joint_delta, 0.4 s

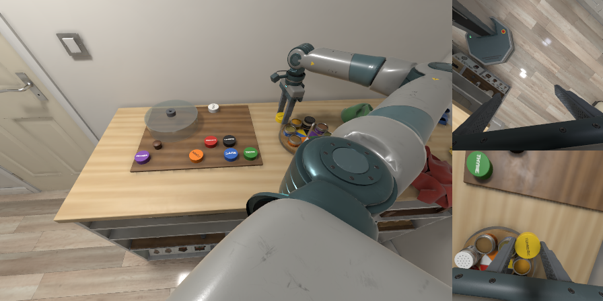R joints 91 107 -94 103 -91 86 -51, 309 -716 81, 0 0 -100, 72 -69 0, 56. L joints -1 115 14 129 118 -83 41, 379 422 273, 0 0 -100, 0 100 0, 128. Torso joints 730. Base. Head -51 49. Camera 102 -61 573, 42 -51 -75, -77 -64 0

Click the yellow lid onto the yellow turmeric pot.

R504550512448500519323490 L498501501499500501499500 B500500500
